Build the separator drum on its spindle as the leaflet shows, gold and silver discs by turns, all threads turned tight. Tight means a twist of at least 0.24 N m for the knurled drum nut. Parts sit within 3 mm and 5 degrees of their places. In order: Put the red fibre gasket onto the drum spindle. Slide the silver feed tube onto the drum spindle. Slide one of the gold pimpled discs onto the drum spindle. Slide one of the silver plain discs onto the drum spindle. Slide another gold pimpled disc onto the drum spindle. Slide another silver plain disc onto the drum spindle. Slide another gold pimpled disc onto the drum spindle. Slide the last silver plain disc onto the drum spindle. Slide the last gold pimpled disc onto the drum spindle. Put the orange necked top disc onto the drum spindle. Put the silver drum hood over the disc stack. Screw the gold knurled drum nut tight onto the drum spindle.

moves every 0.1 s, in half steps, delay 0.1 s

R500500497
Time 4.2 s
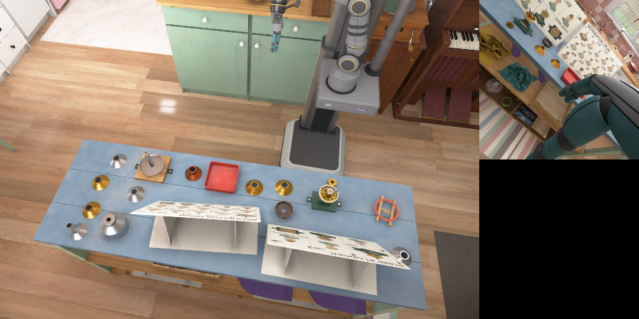C560 R540720528500600500480500402081t513490603i518589604m503590605e616674527

Rm500499500
Ri498500500m500484499
Ri496500500m500463488
Ri496500500m501453468
Ri497500500m502465463
hold
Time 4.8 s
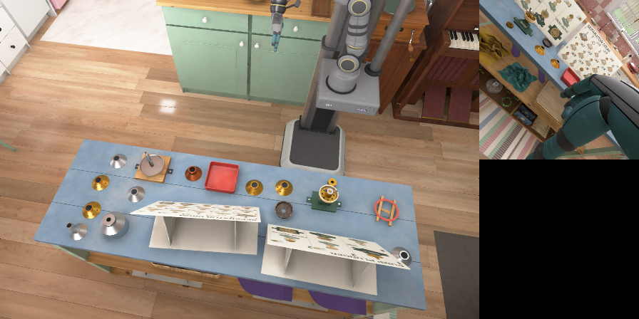C560 R540720528500600500480500402065t513490603i514589604m504545584e616674527

hold
Rm500499494
Rm500500496
R504506488t500506501i500495501
R510514472500502497500t500511501i500489501
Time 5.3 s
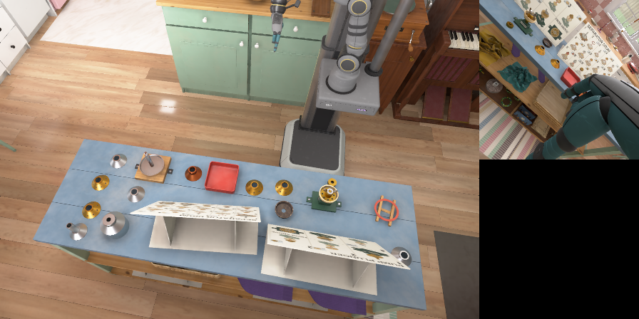C560 R540721528500600500480500402059t513491604i513587604m505536563e616674527

R521530445498504493500t500512501i500487501
R534548417498506490500t500512500i500487500
R544560394496508489500t500512500i500487500
R550568381496508486500t500512500i500488500
R552572375496510486500t500512500i500488500
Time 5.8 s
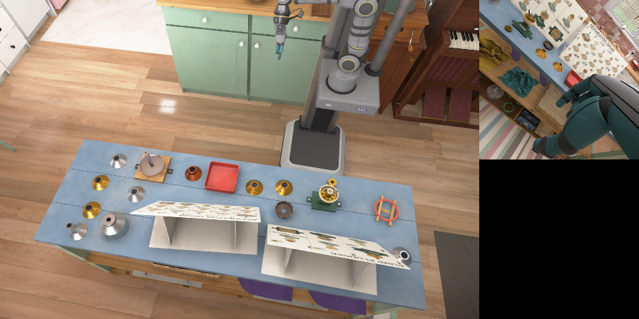C560 R546729514505600498477499403029t513510605i513566605m505536563e623673524

R552574372494510485500t500510500i500493500
R553574371494510485500t500508500i500495500
R554574372494510485500t500500499i500496500m500500499
R553574373494510488500t500510497i501485496m500500498
R553574373494510488500t500501500i500499500m500501500
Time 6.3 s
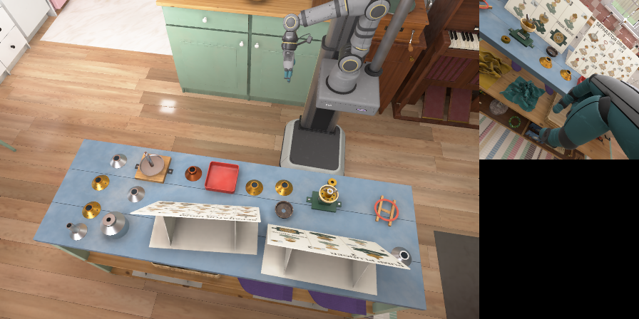C560 R556742491514599494470499404013t513520604i513554605m505536562e629673521

R553574373494508488500t501511498i501492498m500500499
R554574372494508485500t500498501i499506501m500500501
R554574372494508485500t500504499i500496499m500499500
R554574372494510485500t499496501i499506501m500500501
R558572374493510487500
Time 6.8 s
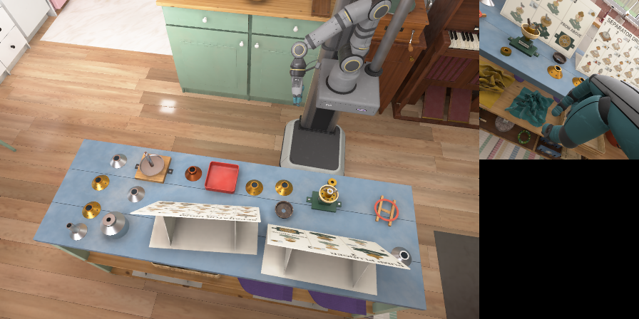C560 R567756467523597490465499406006t513525603i513552604m505536562e626673520

R562568375493510487500
R571562377493510487500
R579554376493510487500
R589548379496510486500
R595540382496510486500e448512476
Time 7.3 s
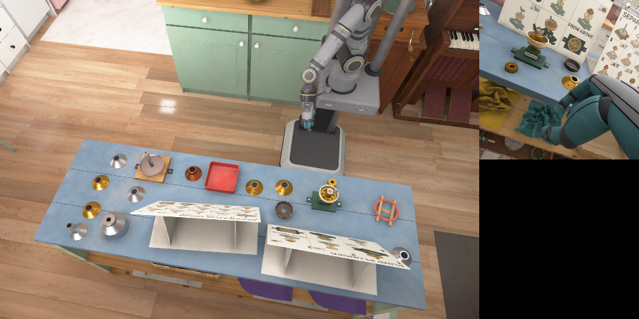C560 R580768444530594485459499409012t512522604i513557605m505537563e616674518

R600536385493510487500e440516472
R600532385493510487500
R602528387493510487500
R599528390494510485500
R591526403496508486500
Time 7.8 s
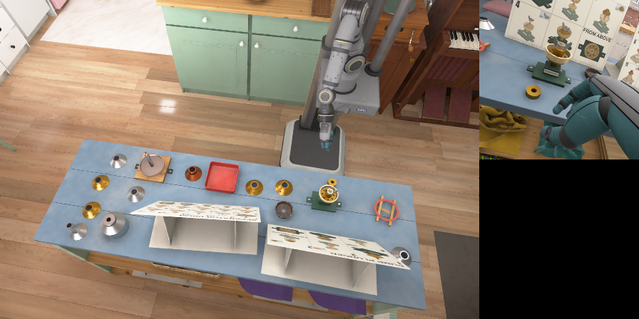C560 R597774425536591480454499411012t512522604i513557605m505537563e607677513

R574522421496506489500
R550516445
hold
hold
hold
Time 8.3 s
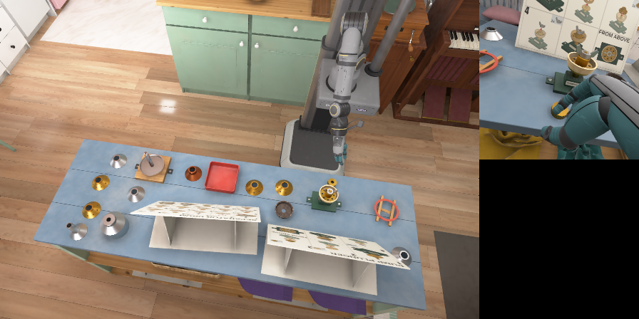C560 R609777413541588478451500413012t512522604i513557605m505537563e606680501

R500498497500502500500
hold
hold
hold
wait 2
B501501502
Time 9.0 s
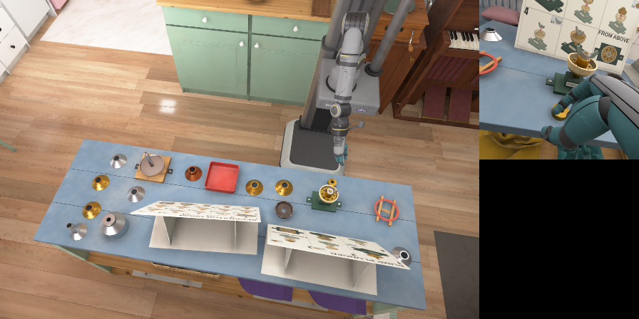C560 R609777413541588477451500413012t512522604i513557605m505537563e607680501

B508507511
B519518526
B530530543
B537538554
B539540557
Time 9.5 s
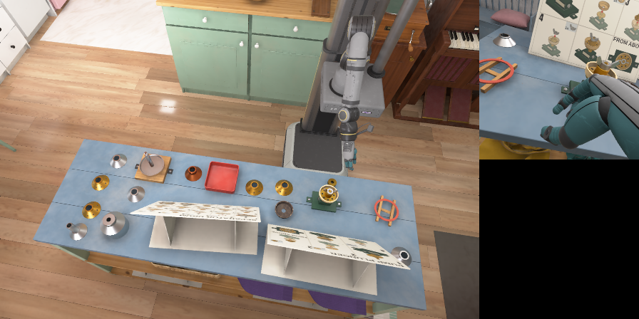C560 R626777402542588480458500409012t512522604i513557605m505537563e619680487

R492506494 B537536552
B528526540
B515514522
hold
hold
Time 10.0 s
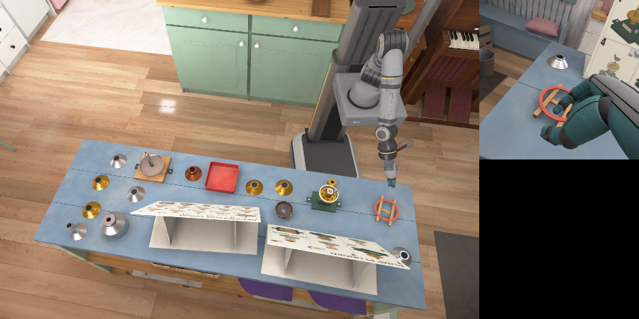C560 R656777388545588486470500404012t512522604i513557605m505537563e633681472

hold
hold
hold
R493512484
R489524473
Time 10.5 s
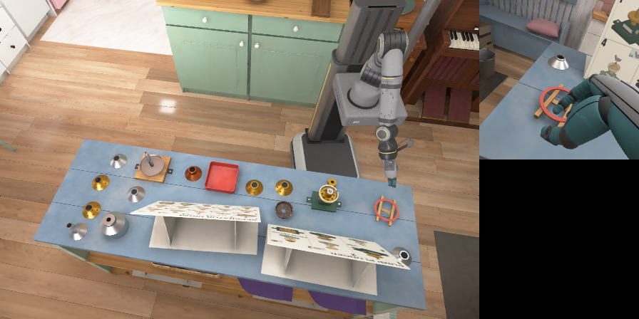C560 R655777388545588486470500404012t512522604i513557605m505537563e633681472

R483534463
R485538462
R485528470
hold
hold
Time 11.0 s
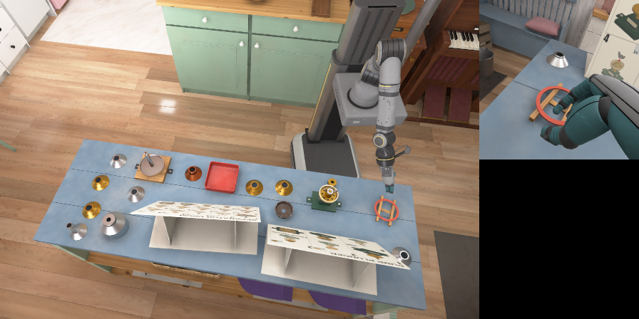C560 R653782383545588486470500404012t512522604i513557605m505537563e631685466

hold
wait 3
R498502496
R497502495
hold
hold
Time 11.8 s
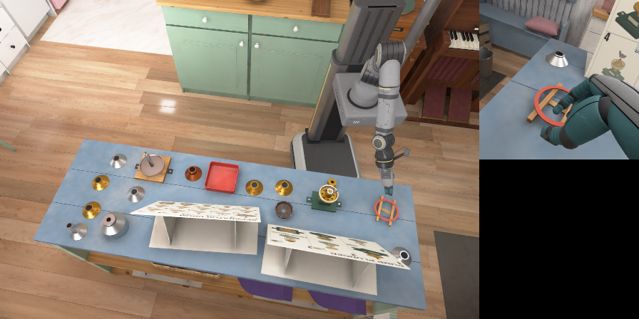C560 R653783381545588486470500404012t512522604i513557605m505537563e631685465

hold
B500501499
B501509492
B502524478
B504541462
B505552450
